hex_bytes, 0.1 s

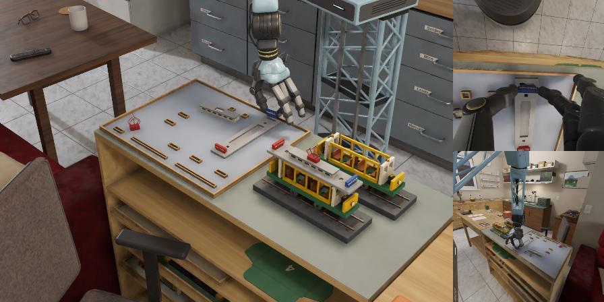R 123 1039 1726, 8 99 -6, 73 -10 -67, 38, tips 0 -33 176, 30 95 176, 0 29 178, -30 95 176. Camera 1957, -1 57 82, 100 2 0

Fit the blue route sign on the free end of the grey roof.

7FB7FC81F7D87FF800D89800800800800800800800800800800800800
